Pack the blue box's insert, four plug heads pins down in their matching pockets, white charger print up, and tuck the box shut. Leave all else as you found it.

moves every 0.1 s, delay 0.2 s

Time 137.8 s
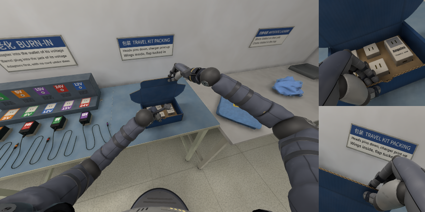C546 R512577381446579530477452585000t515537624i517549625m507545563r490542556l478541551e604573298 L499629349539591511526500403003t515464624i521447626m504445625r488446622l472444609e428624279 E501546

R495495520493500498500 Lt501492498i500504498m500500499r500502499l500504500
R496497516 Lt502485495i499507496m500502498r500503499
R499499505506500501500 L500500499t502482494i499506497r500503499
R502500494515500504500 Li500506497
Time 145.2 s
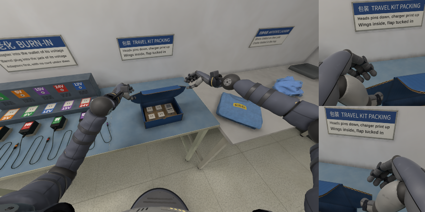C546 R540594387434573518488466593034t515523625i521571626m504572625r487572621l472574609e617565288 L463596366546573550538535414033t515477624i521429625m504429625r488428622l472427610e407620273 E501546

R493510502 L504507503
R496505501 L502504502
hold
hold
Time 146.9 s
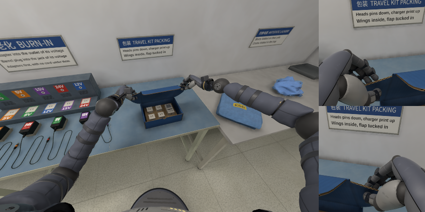C546 R535600389434573518488466593004t515537625i521553626m504556625r487556622l472558609e614565291 L464600368547573550539534414012t515468624i521441625m504441625r488444622l472443609e408620272 E501546

R500500500499500500500t501511496i499493498m500499499r500498499l500493500 Lt500496500i500505500m500505500r500500499
R500501500499501500500t503521492i499489496m500498498r501497499 L500500500500499500500t500496500i500505500m500505500
R500501499499505501500t503528488i499485494m500496496r501497499 L500500499500495499500t500496499i499502499m501500500r500501499l500502500
R500501498498509503500t503526489m501495497r501496499e503495498 L501501498500491497500t501488495i499506497m501502498
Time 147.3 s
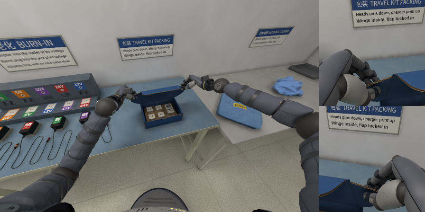C546 R535600389434573518488467594000t515537624i521551626m504553625r487555621l472551609e614565291 L464600368547573550539534414002t515464624i521447626m504447625r487446622l472447609e408620272 E501546

R499501496497511504500m501494497r500496498 L501501498500488495500t502479491i499510495m501505497r501503499e517509499
R499501496497513504500 L502500498500486495500t503477490i499510495m500506497r501504498
R498500496498515504500i492486494 L502500497500486495500m500506497r501505498l500501500
R498500496498515505500t504526489 L502500497500485495500
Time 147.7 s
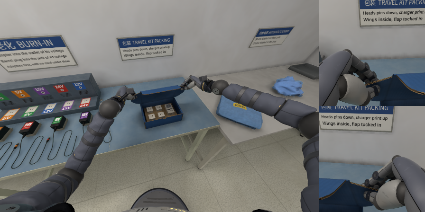C546 R535600388435572524502470595000t515538624i527549625m505553624r487555622l472549609e615567289 L464600368543571556552531421000t515462623i521450624m504447625r488445622l472449609e415624272 E501546

R498501496497515505500 L503500497500485495500i500510496
R498501496497515505500 L503500497500485495500
R498501495498515504500 L503501497500485495500e521502504
R497501495498515504500t506527489m500495498r501494497 L504501497500485495500e513498508
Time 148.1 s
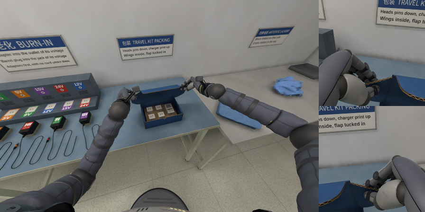C546 R535600387437569536524474593000t514538624i524549625m505553625r487556622l472549609e613578287 L464600367535568564570527434000t514462623i521450624m504447625r488444622l472450609e427627272 E501546

R497501495497515504500 L505500497500485495500e509496512
R496501495497515505500 L505500497500485495500e509494514
R495501494497516504500 L506501497500485495500e514495513
R495501494498516504500t507527488i495485493 L506501498500485495500
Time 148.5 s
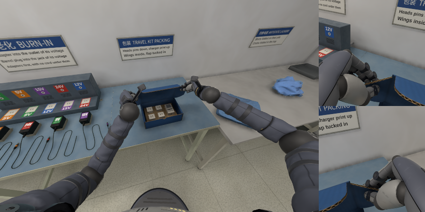C546 R535600386442566547545479587000t514538625i524549625m504553625r487557622l472549609e610585287 L466600366525566571584522451000t515462623i522450625m504447625r488444622l472450609e431626276 E501546

R494501493498515504500 L507501498500485495500
R494500493498515504500e484508509 L508500498500486495500
R495500495498511503500t509526488i498485493m500494497 L507500498500490497500
L504500499499495498500
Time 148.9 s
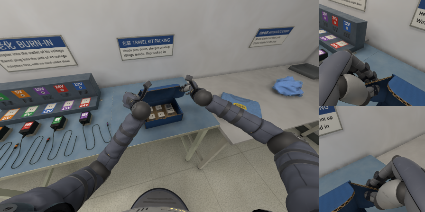C546 R534600384450564557565484575000t513539624i520550626m504554625r487556621l472549609e604590290 L467601365513564576594516471000t515461623i522450625m504447625r488445622l472450609e441625279 E501546

Ri497483493
Rt507525489i493481491
L501500500500501500500
Rt508525489i497483493
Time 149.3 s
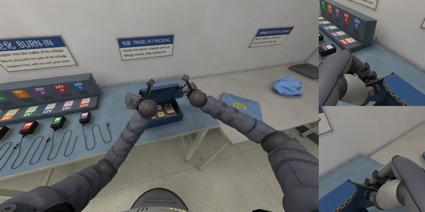C546 R533601383453564560570486570000t515539624i525550626m504554625r487556621l472549609e603590291 L468601365509564576597513478000t515461623i522449625m504447625r488446621l472450609e444625279 E501546

L501500500500500500500
R497501497499503501500 L504500499500498499500t503480492m500507497r500505498
R494501495499506502500i496482492 L507501498500495498500
R491501493499507502500 L509501499500493498500e511496506
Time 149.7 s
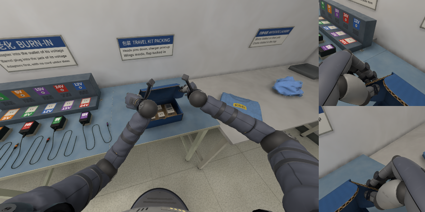C546 R533601383453564560571487570000t514539624i524550626m504553625r487555621l472549609e602590291 L469601365508564576597513478000t515461623i522449625m504447625r488446621l472450609e445625279 E501546

R490501493499506502500 L510501500500494499500e508494509
R490500494499505501500 L510500500501495499500i498513494e506494509
R489501494500504501500t508525489i499482493r500499500 L511500500501496499500e505495508
R489502494500503501500m501496498r500501501 L510501500501497499500i498516493m501505497r500500501e507497504
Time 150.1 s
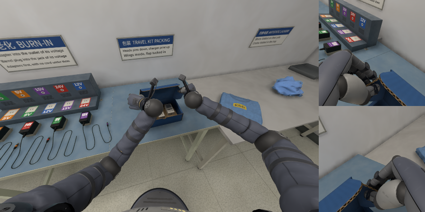C546 R531601381457563565578489562000t515539624i521552626m504552625r488552620l472549609e598593293 L471601364502563577599511488000t516460623i522447626m503448624r488450620l472450609e448623282 E501546

R490503493501501501500 L510502499501499499500e510501497
R494505493502500501500t504524489i502483494m500498499 L509504497503500500500e506504493
R497507492504499502500 L507506495504501502500t500482492m501504498r500501500e499506491
R499508492505498502500t501523489 L505507494505502502500
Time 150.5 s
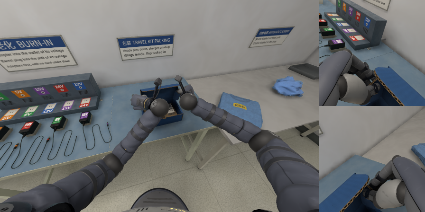C546 R528601380460561568581489558000t519541624i516553626m505551624r488552620l472549609e595595293 L475601364499561579599510493000t517459623i520445626m504449624r488450621l472450609e451623282 E501546

R499507493505498501500t500522490 L505507494506503502500
R499506495503498501500 L504505496
L503503499501502501500
R498502499500499500500t499522490i503481493 Lt498483492i500519492r500501500
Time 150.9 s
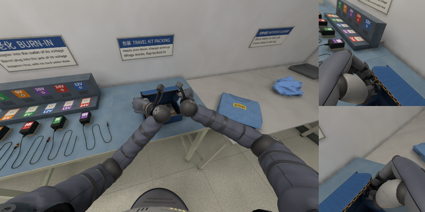C546 R529603377458555572580486558000t519541624i516554626m504551624r488552620l472549609e598598290 L475603362498554584599514493000t518459623i519444626m504449624r488451621l472450609e449625279 E501546

L503501501
Rt497522490i501480492m500499500 L503501501
Li503520491m500503499r500501500
R495501499t493523490i497480492
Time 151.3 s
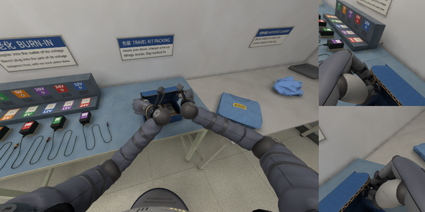C546 R529603377458554573581486557000t522541624i524554627m504550623r488552620l472549609e598598289 L475603362498554584599514493000t517459623i516445626m504449624r488452621l472450609e448625278 E501546

R493501498500498500500 L502503498502501501500t497482493i502517493r500501500
R491503496502498501500 L503505496506501502500t494482492i499515493m500501499r500501499
R492506494505498502500t494521490 L504506494508502502500
R494508492507497502500 L505507493508502503500
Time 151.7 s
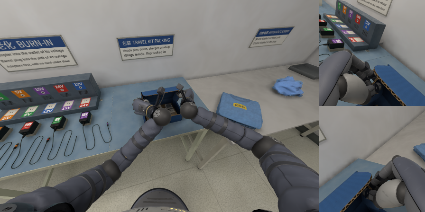C546 R529603377458554573580485558000t519542624i519555627m504551624r488552620l472549609e597598289 L475604361497552585599515494000t520459623i523444626m504450624r488453621l472450609e448626277 E501546

R496509490508497502500 L505508493507502503500t492484493i497517494
R497509489508497502500t493520490 L505508493507503503500
R497510490508498502500e504507489 L504509494508502503500
R496510490508498502500t492520490 L504509494508502503500
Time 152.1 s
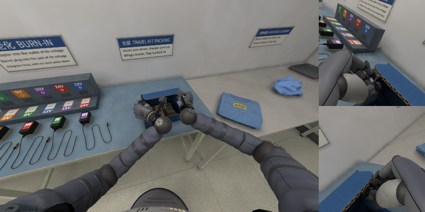C546 R528606374456544578580481556000t519542624i519556627m504551624r488552620l472549609e599602284 L476607358496543590598519496000t519459623i522443627m504449624r488454620l472450609e444629272 E501546

R496511491508497502500 L504510495507502503500
R496511491508497502500t491520490 L504510495507502503500t492485493i499518492
R496511491508497502500 L504510496507502503500
R496512492508497502500 L503511496507503503500
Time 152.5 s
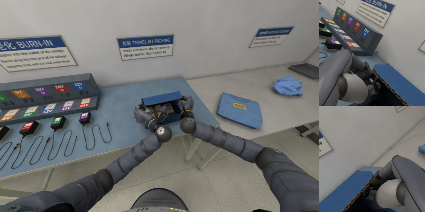C546 R529610372454533582581477554000t519542624i519556627m504551624r488552620l472549609e600606280 L477610356495532595597523497000t518459623i521443627m504449624r488454620l472450609e441630269 E501546

R496513492507498501500t490519491i500477491m501500500 L503511496507503503500
R496513492507498501500e497512488 L504510496507502503500
R495512493507497501500e496514487 L504510497506502504500
R495511494507497501500e495513488 L504510497506502504500
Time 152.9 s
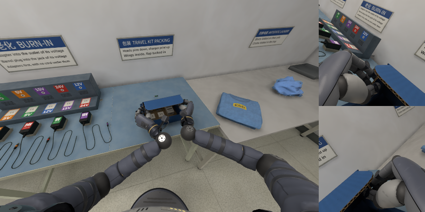C546 R530614369453522585581473552000t518542624i521558628m504552625r488552620l472549609e600610275 L477614353495521598596527499000t518459623i523443626m504449624r488454620l472450609e438631266 E501546

R494507495e496508492
R494504497502498500500 L503503501501502501500t491485493i496518493m500502500
hold
L502501501
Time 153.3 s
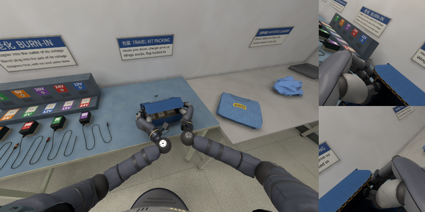C546 R530616368452514587581471550000t518542624i523558628m505552625r488552620l472549609e599613271 L478617352495514599596529501000t518459623i523443626m504449624r488454620l472450609e437631265 E501546

Lt493486493i500522491m501504498
R494501499t494512495i498484495 Li500523490
R496501500t498503499i499496499m500499500 L500502501499502501500i501521491
R498501500t500499500i500501500m500501500r500501500l500501500e499503495 L499503500i499519492
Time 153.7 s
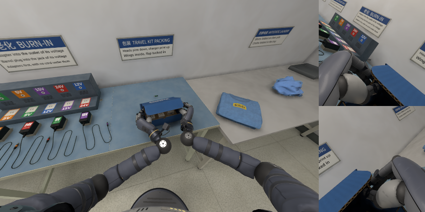C546 R530616368452513587581470550000t518542624i523558628m505552625r488552620l472549609e599613271 L478616352495513599596529501000t515459623i519443626m504448625r488454620l472450609e437631265 E501546

R500501500t500498500i500502500m500503500r500503500l500503500e499505493 L499503499499503502500t494484493i497518493m500502499
R504500498t499497500i501504500m500505500r500504500l500504500e501506490 L499503499i497521491
R510498490t499495499i500506499m500506500r500506500l500507500e506506481 L499503500
R515496480499499498500t498486500i500514498m500513500r500513501l500518500e514502476 Li496517493
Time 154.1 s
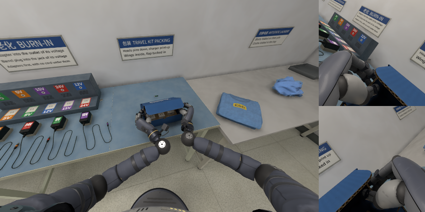C546 R531617368451514586581470551003t519539624i522559628m505554625r488554620l472550609e599615268 L477617352497514599595530499000t515460623i523444626m505448625r488453620l472450609e435631265 E501546

R520492471499500495500t498479500i499519496m500515500r500517501l499522501e524493476 Lt494482492i494514494m500503498
R517488468499500492500t498475501i499521498m500524501r500520501l500525501e526487481 L501501500i494516493
R504483470498499487500t498484500i499513499m499517500l499518500 Lt496482492i496518492m500503498
R490478474497498483500m499511500r500511500l501511499 Li497520491m500504498
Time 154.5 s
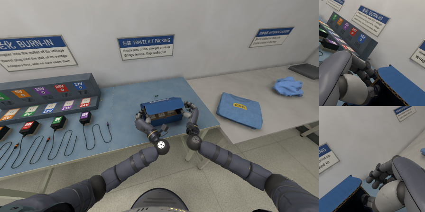C546 R537614358451517586579467552036t516522624i522576625m505569625r488570621l472572610e608613259 L477617352497514599595530498000t514461624i523444626m505450624r488453620l472450609e435631265 E501546

R482476478496497482500i500501500
R479476481496497482500t500499500i500499500
R477478484496496482500e495496518 Lt496481492i495517492m500502499
R476479487495495483500
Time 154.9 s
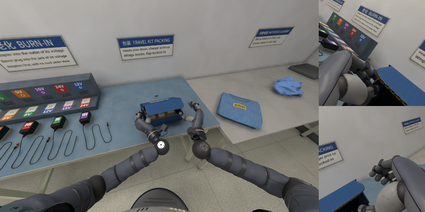C546 R533605347454533583567452556060t515510624i521585625m504584625r488584621l472586610e610610260 L477617352497514599595530498000t515462624i525446626m505451623r488453620l472450609e435631265 E501546

R475480490494494483500
R473482493493494483500 Lt497482493i499519492
R472484496493494484500e479496534
R472486499492493485500e477492536
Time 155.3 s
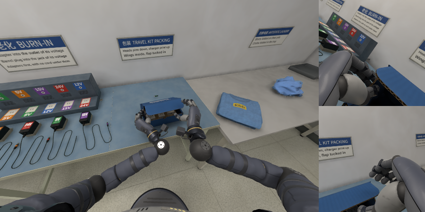C546 R523597342459550576549442565060t515509624i521584625m504584625r488584621l472587610e605609271 L477617352497514599595531498000t514462623i519446625m504450623r488453620l472450609e435631265 E501546

R474488502491493485500e475490536 Lt494480492i494514494m500501500
R474489504491493485500e473488535
R474491506491492486500e473485533 Lt495479491i495515493m500501500
R474493507490492487500e474483531 Lt497481492i498518491m500503498
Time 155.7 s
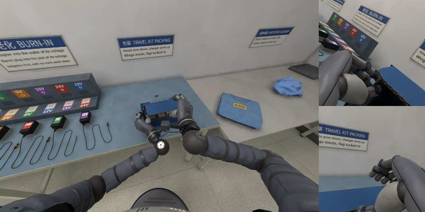C546 R511592341466568565529442576060t515509624i521584625m504584625r488584621l472587610e594605286 L477617352497514599595530498000t516462624i523446626m504451623r488453620l472450609e435631265 E501546

R474496509489492487500
R475497511489491488500 Li496516493
R477498512489491489500e478479523
R478500512488491489500e481475523
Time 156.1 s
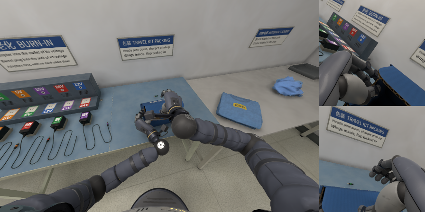C546 R500590344474583550508450586060t515509624i521584625m504584625r488584621l472587610e583598298 L477618352497514599595530498000t518463624i527447625m504453622r488453620l472450609e435631264 E501546

R478502513488491489500e481476520 Li497517492
R479504514488490490500
R481507514487491491500
R485510513488492493500 Lt493479491i492514494
